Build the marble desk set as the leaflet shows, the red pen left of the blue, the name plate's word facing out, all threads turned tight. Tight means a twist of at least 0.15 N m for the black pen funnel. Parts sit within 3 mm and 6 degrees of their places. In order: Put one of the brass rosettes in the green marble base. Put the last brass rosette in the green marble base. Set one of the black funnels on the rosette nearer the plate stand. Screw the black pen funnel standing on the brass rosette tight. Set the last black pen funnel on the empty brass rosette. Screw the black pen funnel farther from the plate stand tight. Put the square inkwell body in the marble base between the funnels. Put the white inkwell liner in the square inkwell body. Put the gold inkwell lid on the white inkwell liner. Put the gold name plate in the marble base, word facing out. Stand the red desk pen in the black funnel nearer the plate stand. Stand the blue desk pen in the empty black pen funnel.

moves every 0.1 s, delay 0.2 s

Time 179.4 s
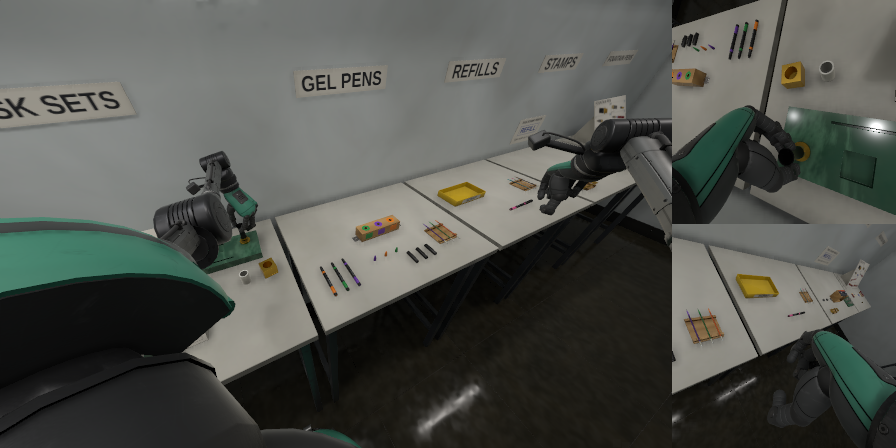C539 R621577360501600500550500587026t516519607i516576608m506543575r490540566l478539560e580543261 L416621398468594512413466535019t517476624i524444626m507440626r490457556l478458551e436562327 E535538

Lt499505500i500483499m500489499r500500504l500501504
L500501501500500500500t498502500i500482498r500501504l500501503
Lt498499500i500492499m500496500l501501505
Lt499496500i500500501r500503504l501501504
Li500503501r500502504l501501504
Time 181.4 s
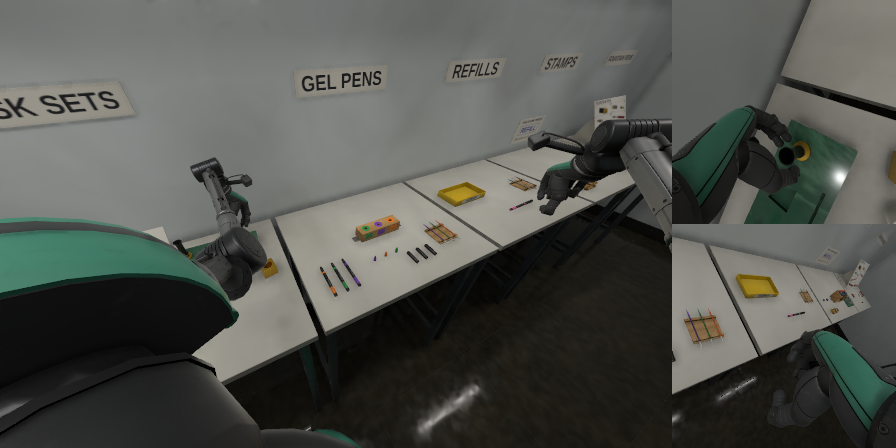C539 R621578360501600500550500587026t516519607i516576608m506543575r490540566l478539560e580543261 L415621399499594465497465406035t515478624i523428626m507428625r490460566l478461560e451579320 E535538

L498499498500446500500e516496503
L498499497500447501500
L499499497500447501500
L499499497500446501500
L500499496500446500500
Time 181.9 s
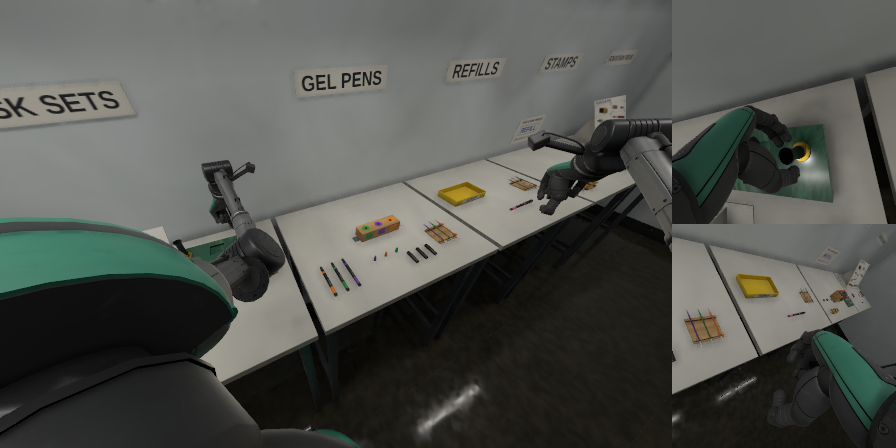C539 R621578360501600500550500587026t516519607i516576608m506543575r490540566l478539560e580543261 L414621398529594481578466448035t515478624i523428626m507428625r490460566l478461560e459579320 E535538

L500499496500446500500
L500499496500446500500
L502499496500446500500
L502500496500446500500
L503500497500448501500t500496500i500506500m500505500
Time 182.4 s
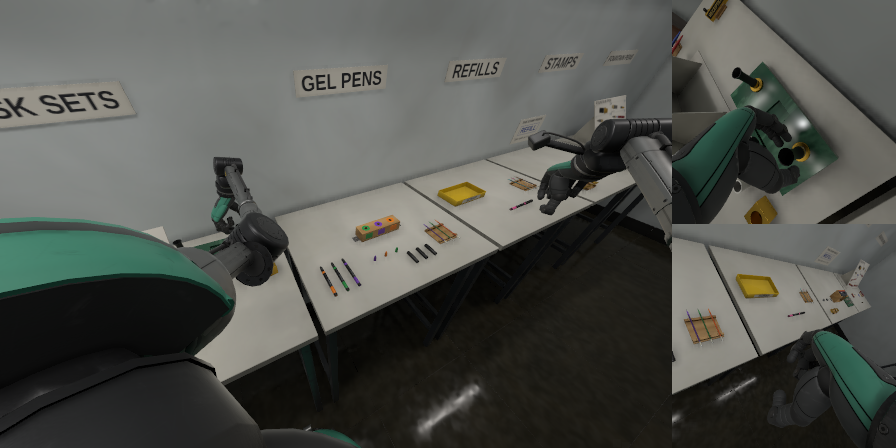C539 R621577360501600500550500587026t516519607i516576608m506543575r490540566l478539560e580543261 L414621397531594514585466540035t515478624i523428626m507428625r490460566l478461560e461572324 E535538

L502499498500451501500
L502499498501459500500t500496500i500506500m500506500
L502500499501470500500t500496500i500506500m500506500
L501500499500481500500t500501500i500506500m500506500
L500499499500491500500i500506500m500506500
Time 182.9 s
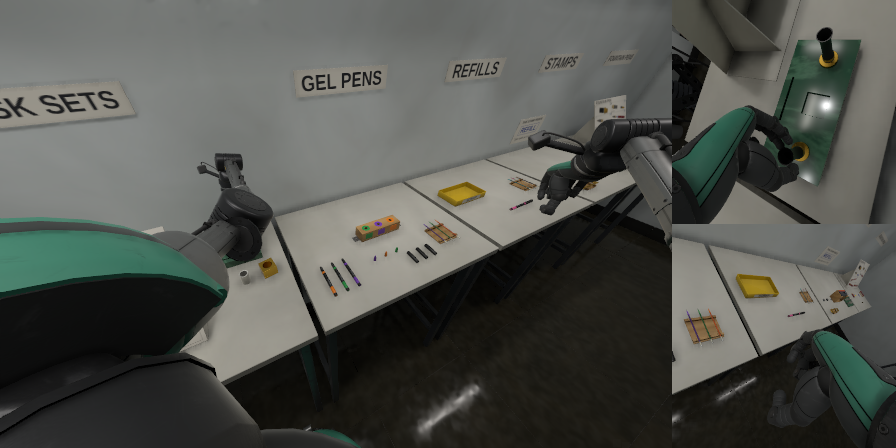C539 R621577360501600500550500587026t516519607i516576608m506543575r490540566l478539560e580543261 L415621397507594533520466592026t515475624i523434626m507433625r490460566l478461560e455562329 E535538

Li500506500m500506500
Li500506500m500506500
Li500506499m500501499
L500500501500504500500i500505500
L499500501500511500500t500493499i499502499m499504498
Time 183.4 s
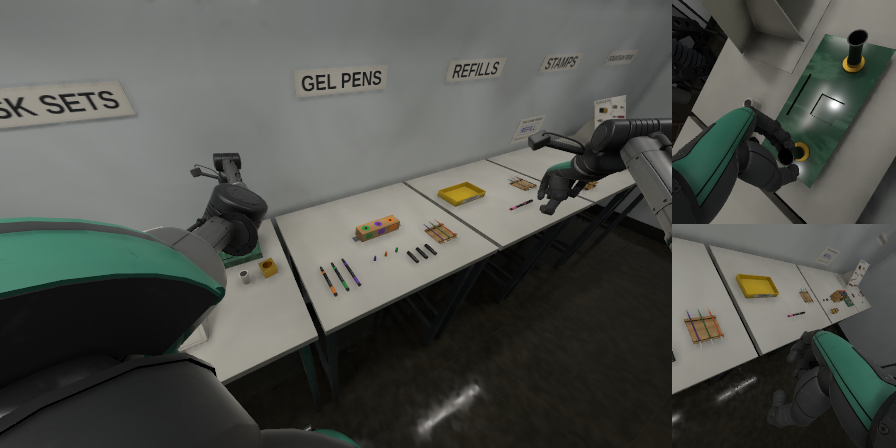C539 R621577360501600500550500587026t516519607i516576608m506543575r490540566l478539560e580543261 L415621397501594534504466594020t515476624i524443626m507440627r490460566l478461560e453560330 E535538

L498500501500521500500t501489498i499505498m499507498r500500497l501500497
L498500501500532500500t501487497i498506497m499509497
L497500502500541500500r500500497e514513495
L497500503499546500500t499490498i499505498m500507497r500500497l501500497
L498500503499549500500t498489498
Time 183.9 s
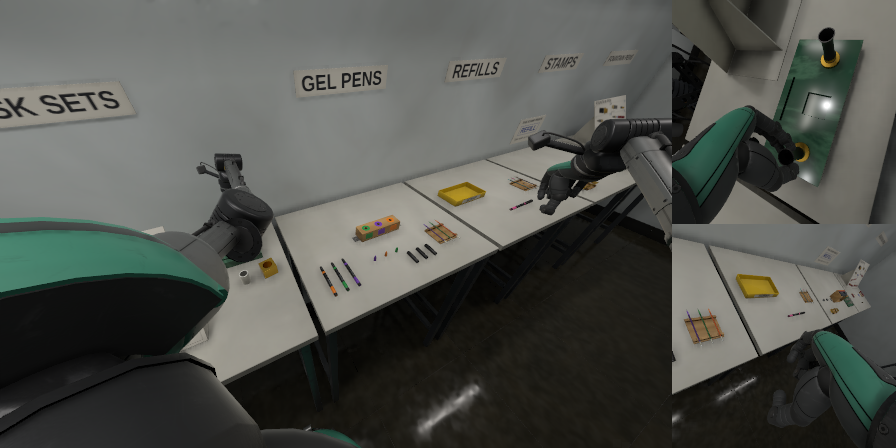C539 R621577360501600500550500587026t516519607i516576608m506543575r490540566l478539560e580543261 L414621397511594532532466589016t516474624i524445626m506441626r490460564l479461558e456564328 E535538

L498500503500551500500t498491498r500500497
L499500504500551500500t498492498i499503499m500506498r500500497l500500498
L500500504500550500500l500500498
L501500504500550499500t498492498r500499498l500499498
L502500503500551499500
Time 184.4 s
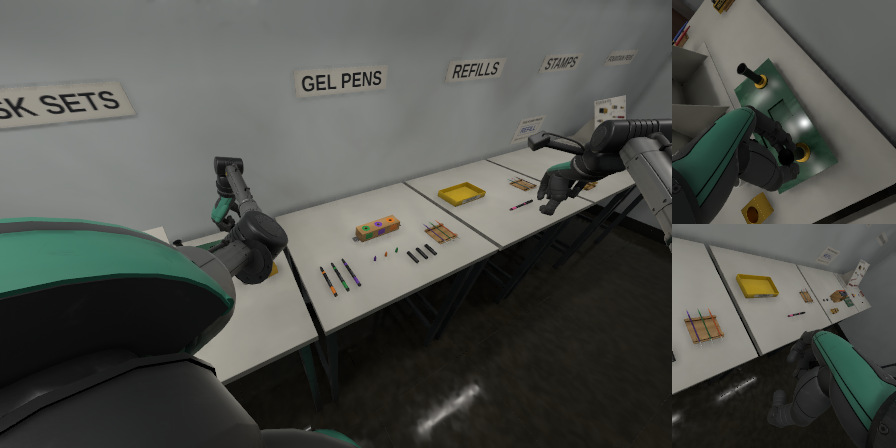C539 R621578360501600500550500587026t516519607i516576608m506543575r490540566l478539560e580543261 L414622398532594510590466529016t516475624i524446625m506441626r490460560l479461554e461573324 E535538

L502500503500551500500t497490498m500507497r500499499l500499499
L503500503499551500500t497489497i499504498r499499499l500499499
L503500502499550500500t497488497i499505498m500508496
L503501501500550499500t498488497r500499499l500499499e492502499
L503501501500551499500i499504499r500499499
